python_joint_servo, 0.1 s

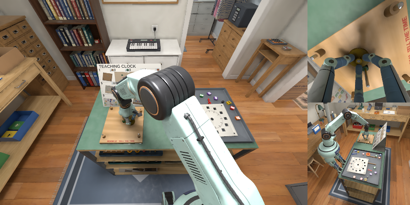R joints -38 47 81 -5 47 -81, 455 363 46, -1 0 -100, -53 85 0, 24, tips 0 -20 147, 17 10 147, -17 10 146. Torso joints 304. Base. Head 0 50. Camera 47 210 702, 64 0 -77, 0 -100 0
arm.servo_j([-0.659, 0.820, 1.422, -0.079, 0.828, -1.413])
arm.gripper.move(0.024)
arm.move_thumb(0.000, -0.020, 0.147)
arm.move_index(0.017, 0.010, 0.147)
arm.move_middle(-0.017, 0.010, 0.146)
torso.move(0.304)
base.move(0.000, 0.000, 0.000)
head.move(0.000, 0.873)

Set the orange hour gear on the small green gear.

arm.servo_j([-0.659, 0.818, 1.422, -0.079, 0.830, -1.414])
arm.gripper.move(0.027)
arm.move_thumb(0.000, -0.021, 0.146)
arm.move_index(0.019, 0.011, 0.147)
arm.move_middle(-0.018, 0.011, 0.147)
head.move(0.002, 0.873)
